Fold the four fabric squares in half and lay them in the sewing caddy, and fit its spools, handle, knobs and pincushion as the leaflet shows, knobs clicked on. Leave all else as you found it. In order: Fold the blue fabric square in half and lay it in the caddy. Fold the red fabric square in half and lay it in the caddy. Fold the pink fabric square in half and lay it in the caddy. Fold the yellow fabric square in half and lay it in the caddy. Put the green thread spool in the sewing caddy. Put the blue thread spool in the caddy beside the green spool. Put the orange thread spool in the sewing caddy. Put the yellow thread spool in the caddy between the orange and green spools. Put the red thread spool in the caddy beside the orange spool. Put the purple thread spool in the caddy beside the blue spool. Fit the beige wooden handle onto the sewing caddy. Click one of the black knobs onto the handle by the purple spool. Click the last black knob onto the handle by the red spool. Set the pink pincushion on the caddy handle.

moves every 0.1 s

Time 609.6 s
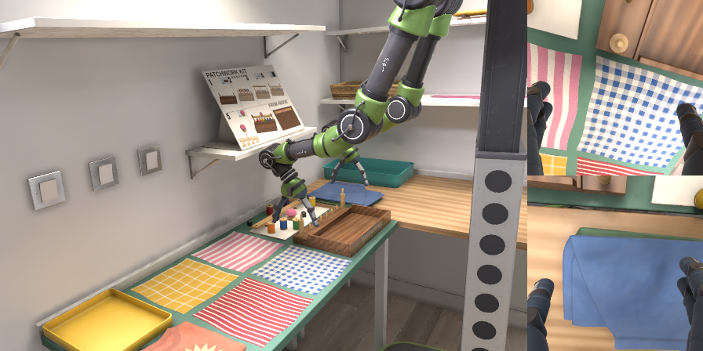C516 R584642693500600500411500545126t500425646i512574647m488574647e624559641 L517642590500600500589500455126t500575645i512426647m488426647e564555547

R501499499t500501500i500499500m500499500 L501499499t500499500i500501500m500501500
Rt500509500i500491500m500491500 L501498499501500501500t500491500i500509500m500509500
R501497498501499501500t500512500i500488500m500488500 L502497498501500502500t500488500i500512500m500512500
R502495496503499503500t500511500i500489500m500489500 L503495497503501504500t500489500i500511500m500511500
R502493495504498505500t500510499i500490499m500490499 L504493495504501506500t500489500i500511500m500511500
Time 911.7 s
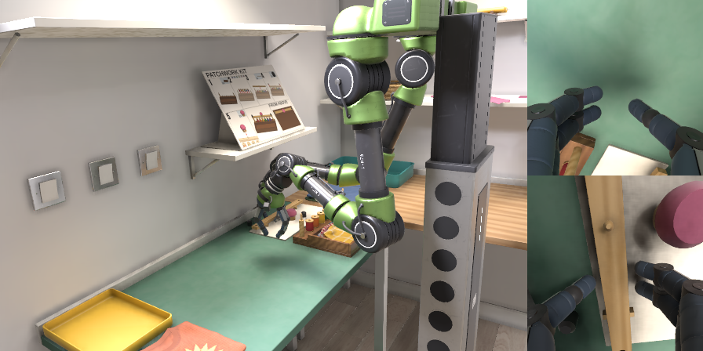C516 R497664657503600497581496442038t500472645i512527647m488527647e589610615 L497643570500600500404500528027t500523646i512479647m488478647e564614500

Rt500505500i500495500m500494500
Rt500505500i500495500m500494500
Rt500505500i500495500m500494500
Rt500505500i500495500m500494500
Rt500505500i500495500m500494500
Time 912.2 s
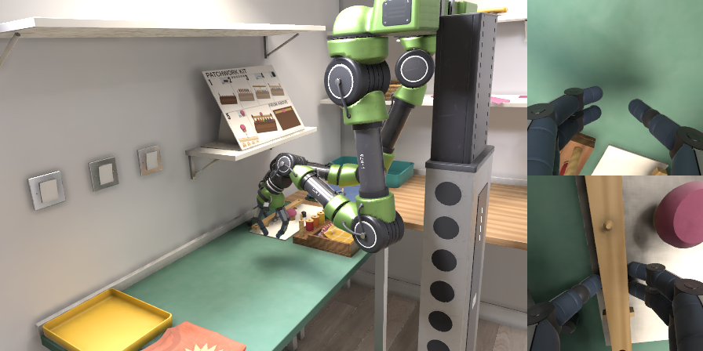C516 R497664657503600497581496442024t500478645i512520647m488519647e589610615 L497643570500600500404500528027t500523646i512479647m488478647e564614500

Rt500499500i500495500m500499499
Rt500507498i500495499m500494498
Rt500520491i500486494m500484493
Rt500532483i500477489m500475489
Rt500534481i500474487m500472487
Rt500532482
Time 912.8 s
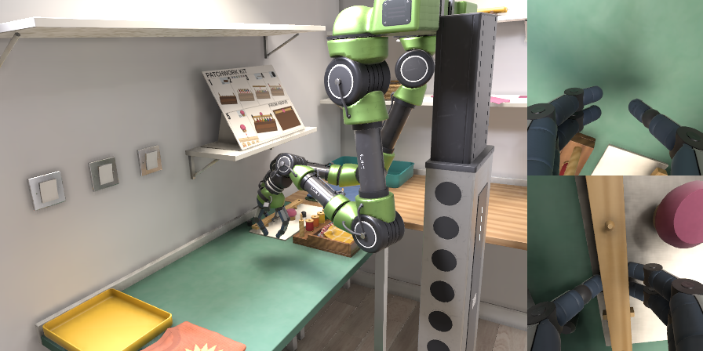C516 R497664657503600497581496442019t500482644i512518646m488518646e589610615 L497643570500600500404500528027t500523646i512479647m488478647e564614500

Rt500531483
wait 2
R501497499501500501500
R501494499503500503500
R502489499505500506500
R503484498507500509500
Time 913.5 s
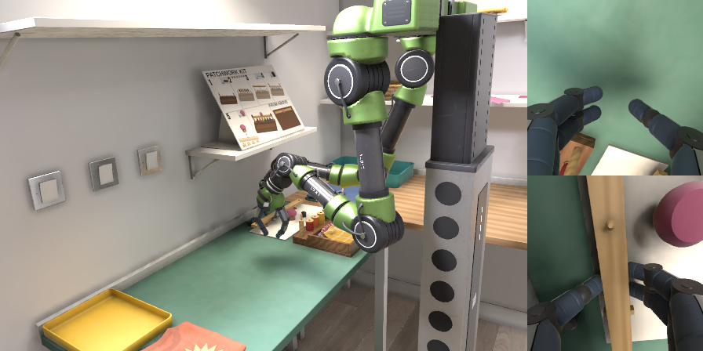C516 R497662656500600500581499442019t500482644i512518646m488518646e591610614 L497643570500600500404500528027t500523646i512479647m488478647e564614500

R505479497509500512500
R507476495511500515500
R511475492512501516500
R514475490511501515500
R517477488508501510500
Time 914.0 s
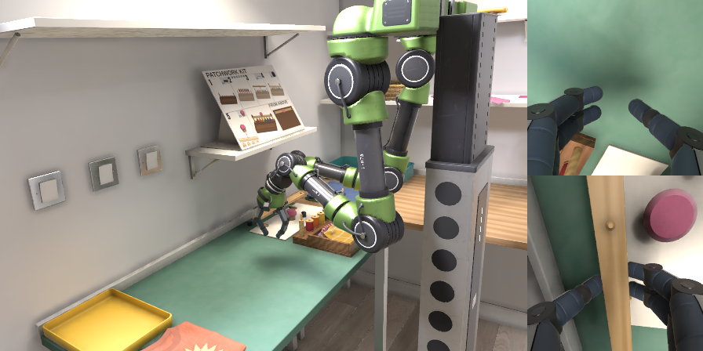C516 R499653655481597514579523443019t500482644i512518646m488518646e604614608 L498643570500600500404500528027t500523646i512479647m488478647e564614500

R518481487
R519484486
R520487485500500499500
R521487485499500498500
R523489484498500498500
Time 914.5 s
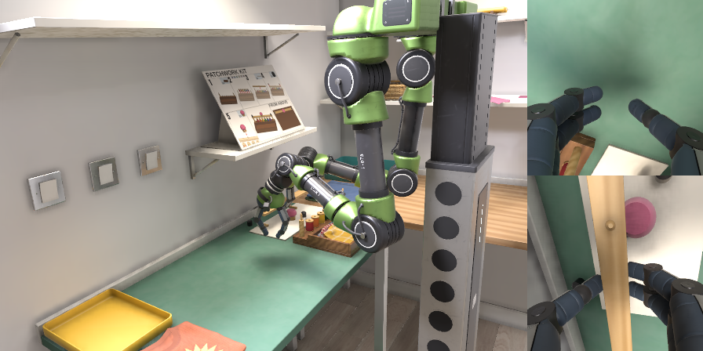C516 R507647649478596517578528444019t500482644i512518646m488518646e613616604 L497643570500600500404500528027t500523646i512479647m488478647e564614500

R523489483498500498500
R524490483498500497500
R523489483498500496500
R523489483497500496500
R522488484497501496500t500530484i500473487m500472487
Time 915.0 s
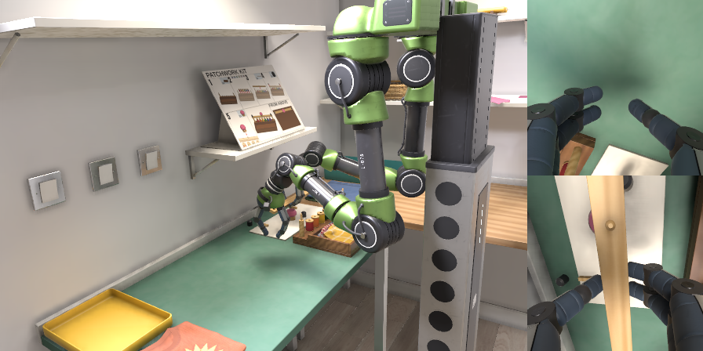C516 R515643643481597515578524443019t500482644i512518646m488518646e620616602 L498643570500600500404500528027t500523646i512479647m488478647e564614500

R522488484496501495500
R522487484496501494500
R522487484495500493500
R522488484494500492500
R522490484494500492500
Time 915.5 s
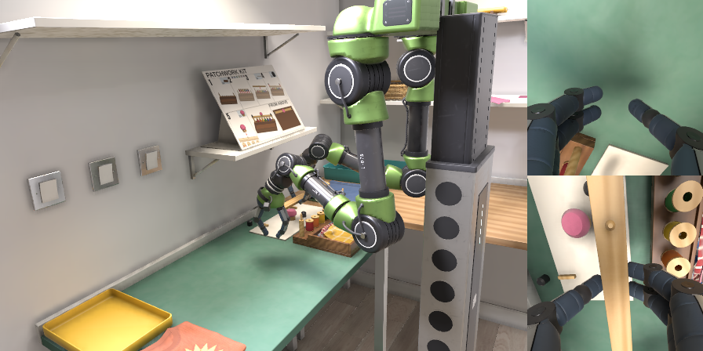C516 R525638636489599508580513441019t500482644i512518646m488518646e623616601 L498643570500600500404500528027t500523646i512479647m488478647e564614500

R522492484494500492500
R522495484495500492500
R523497483495500493500
R522499483495500494500
R521500485495500494500
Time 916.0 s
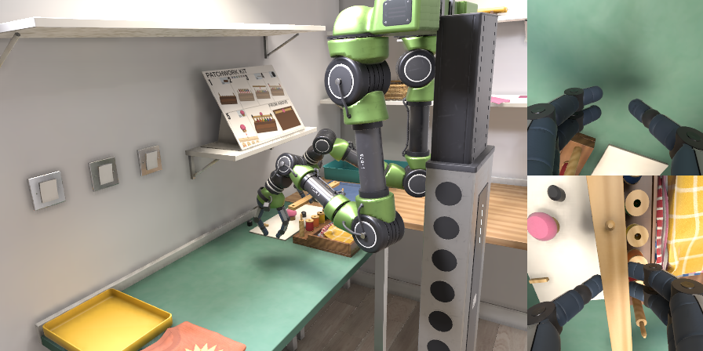C516 R534636629499600501580501440019t500482644i512518646m488518646e625616601 L497643570500600500404500528027t500523646i512479647m488478647e564614500

R518502487496500495500
R514502490497500496500
R510501492
R507501495
R504500497499500499500
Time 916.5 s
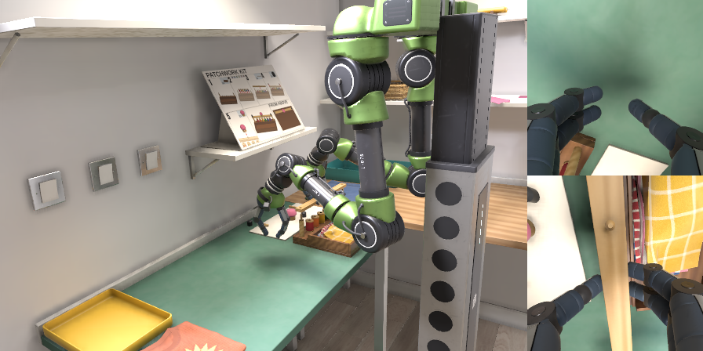C516 R539637625504600497580495440019t500482644i512518646m488518646e628615600 L497643570500600500404500528027t500523646i512479647m488478647e564614500

hold
hold
hold
hold
R500500499501501499500t500530485i500472486
R500501498
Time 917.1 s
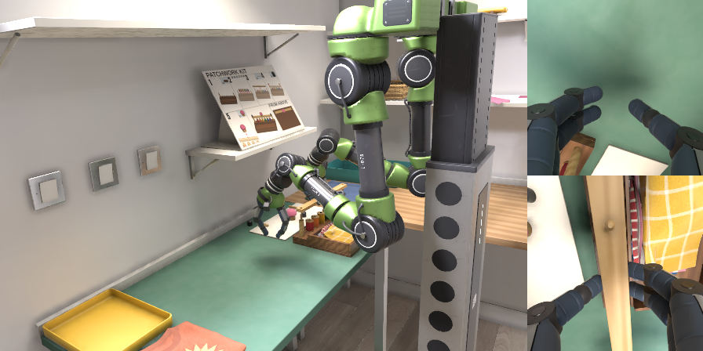C516 R539637625505600496580493440019t500482644i512518646m488518646e628615600 L497643570500600500404500528027t500523646i512479647m488478647e564614500

R500502498
R500502499501500499500
R501503500
R501503500
R501503500
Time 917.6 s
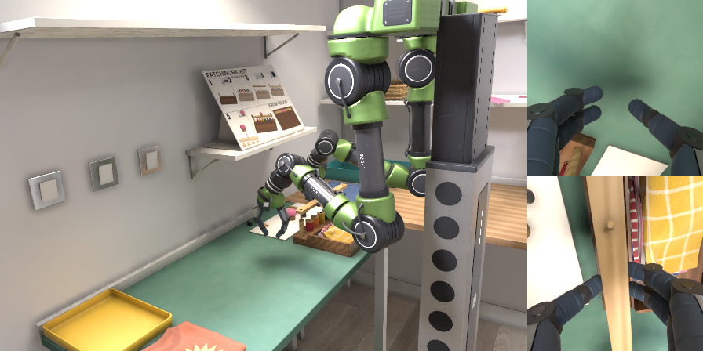C516 R539638625506600497580493440019t500482644i512518646m488518646e627615600 L497643570500600500404500528027t500523646i512479647m488478647e564614500

R501503499
R501503499
R501503499
R501503500
R501503500
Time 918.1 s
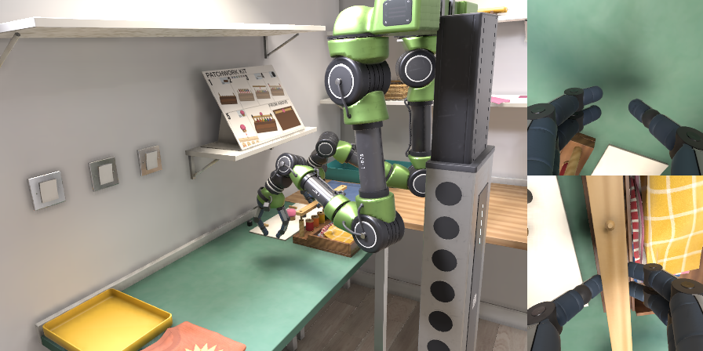C516 R539640625506600497580493440019t500482644i512518646m488518646e628615600 L497643570500600500404500528027t500523646i512479647m488478647e564614500

hold
hold
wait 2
R501500499
R501502499
R501503499
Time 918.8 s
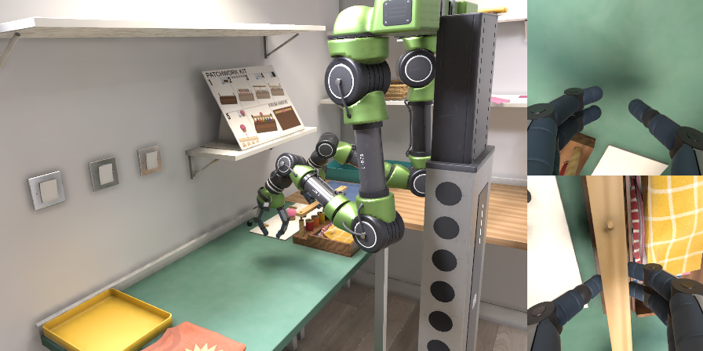C516 R539641625506600497580493440019t500482644i512518646m488518646e628615600 L497643570500600500404500528027t500523646i512479647m488478647e564614500

R501504499
R500504500
R500504500
R501504500
R501504499
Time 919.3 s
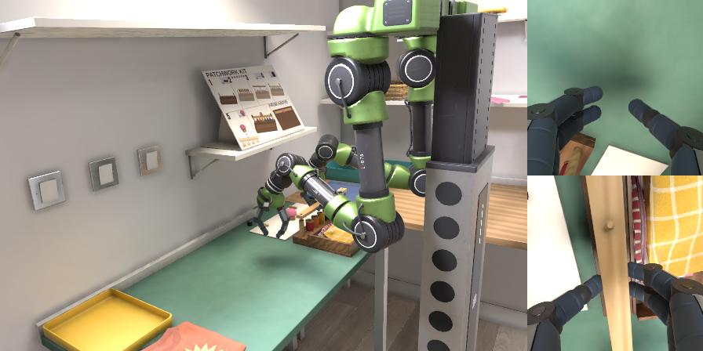C516 R539643625506600497580493440019t500482644i512518646m488518646e629615600 L497643570500600500404500528027t500523646i512479647m488478647e564614500

R501504499
R501504499
R501505500
R501505500
R501505500
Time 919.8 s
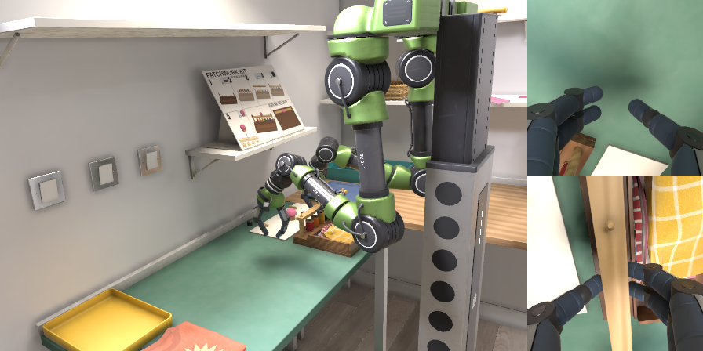C516 R539645625506600497580493440019t500482644i512518646m488518646e630615600 L497643570500600500404500528027t500523646i512479647m488478647e564614500

R501504499
R501504499
hold
R501499500
hold
hold
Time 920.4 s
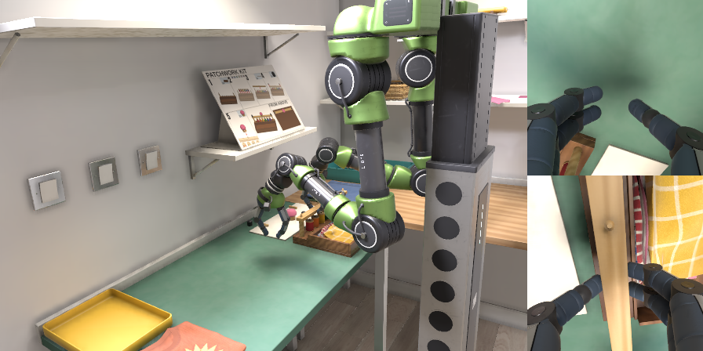C516 R539645625506600497580493440019t500481644i512518646m488518646e630615600 L498643570500600500404499528027t500523646i512479647m488478647e564614500

Rt500529486i500472485
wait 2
R500500499t500516494i500485494m500485495
Rt500501500i500500501m500500501
Rt500499500i500501500m500501500
Rt500498500i500502500m500503500
Rt500497499i500503499m500503499
Rt500492500i500509500m500509500
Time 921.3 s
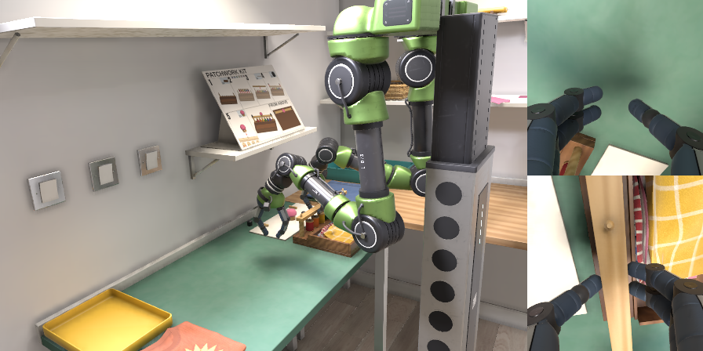C516 R539645625506600497580493440025t500478645i512521646m488521647e630615600 L497643570500600500404500528027t500523646i512479647m488478647e564614500

Rt500489501i500510500m500509500
Rt500493501
Ri500504500
Ri500501500
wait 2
R501495500500500501500
